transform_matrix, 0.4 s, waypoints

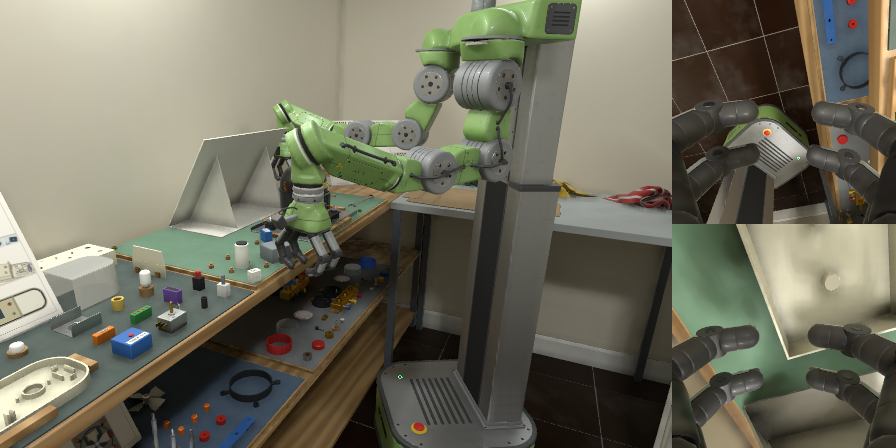R 544 -469 887, -2 1 -100, -68 73 2, 32, tips 18 -24 131, 18 24 131, -18 24 131, -18 -24 131. L 495 389 884, 1 -2 -100, 71 -71 3, 35, tips 18 26 131, 18 -25 131, -18 -26 131, -18 25 130. Base. Camera 525 1252 1248, -10 -95 -29, -100 9 2
right matrix: -0.730 -0.683 -0.015 0.544 -0.683 0.730 0.014 -0.469 0.002 0.021 -1.000 0.887; gripper: 0.032; thumb: 0.018 -0.024 0.131; index: 0.018 0.024 0.131; middle: -0.018 0.024 0.131; ring: -0.018 -0.024 0.131
left matrix: 0.708 0.706 0.013 0.495 0.706 -0.708 -0.023 0.389 -0.007 0.025 -1.000 0.884; gripper: 0.035; thumb: 0.018 0.026 0.131; index: 0.018 -0.025 0.131; middle: -0.018 -0.026 0.131; ring: -0.018 0.025 0.130
base: 0.000 0.000 0.000

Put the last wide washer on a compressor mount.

right matrix: -0.891 -0.454 0.004 0.598 -0.454 0.891 0.006 -0.478 -0.006 0.003 -1.000 0.857
left matrix: 0.708 0.706 0.012 0.495 0.706 -0.708 -0.020 0.389 -0.005 0.023 -1.000 0.884; gripper: 0.036; index: 0.018 -0.026 0.131; middle: -0.018 -0.026 0.130; ring: -0.018 0.025 0.131
base: 0.000 0.000 0.001
